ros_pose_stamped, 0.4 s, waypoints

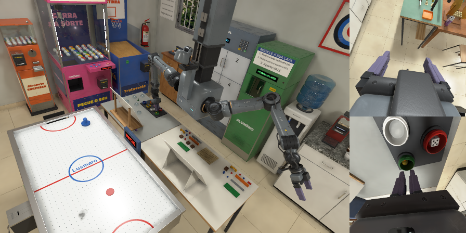R -9 -533 80, -2 36 -93, -100 -5 0, 14. L -50 892 453, -10 70 -71, 99 14 0, 94. Base. Camera 968 933 1322, -52 -61 -60, -82 56 13
right_pose: {position: {x: -0.0093, y: -0.5332, z: 0.0800}, orientation: {x: -0.711, y: 0.679, z: 0.134, w: 0.126}}
right_gripper: {position: 0.0140}
left_pose: {position: {x: -0.0496, y: 0.8923, z: 0.4531}, orientation: {x: -0.607, y: -0.698, z: -0.250, w: 0.287}}
left_gripper: {position: 0.0940}
base: {forward: 0.0000, left: 0.0000, turn_left: 0.000}

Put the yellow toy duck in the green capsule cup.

right_pose: {position: {x: -0.0053, y: -0.5328, z: 0.0839}, orientation: {x: -0.845, y: 0.525, z: 0.005, w: 0.104}}
right_gripper: {position: 0.0000}
